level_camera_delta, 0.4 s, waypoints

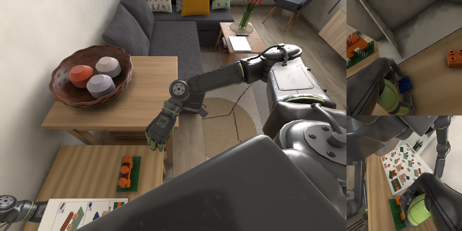R -46 496 167, -14 94 -30, -52 -33 -79, 0, tips 21 44 80, 17 48 125, 6 43 74, -10 40 67, -22 39 60. L -456 727 -60, 0 99 -15, -100 -1 -5, 27, tips 16 -17 106, 17 -76 108, 7 -43 74, -10 -40 66, -21 -39 59. Base. Head -26 58. Camera 1423, 0 85 53, 100 0 0

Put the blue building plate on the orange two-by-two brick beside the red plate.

R500500500t500500500i500499500m500500500r500500500l500500500 L500501500500500500490t500495500i501509500m500500499r500500499l500501500 B500500500
